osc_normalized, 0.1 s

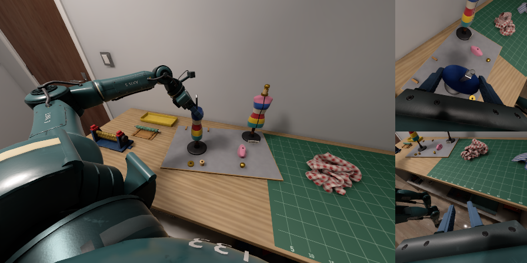R 356 -541 204, 39 66 -64, 86 -50 0, 29. L 490 411 240, 52 -36 -78, -56 -83 1, 79. Base. Head 42 37. Camera 94 57 526, 60 53 -60, 66 -75 0

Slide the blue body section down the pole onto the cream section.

[0.000, 0.000, 0.000, 0.000, 0.000, 0.000, 0.47, 0.000, -0.001, 0.002, 0.000, 0.000, 0.000, -0.68, 0.000, 0.000, 0.000, 0.000, 0.000]
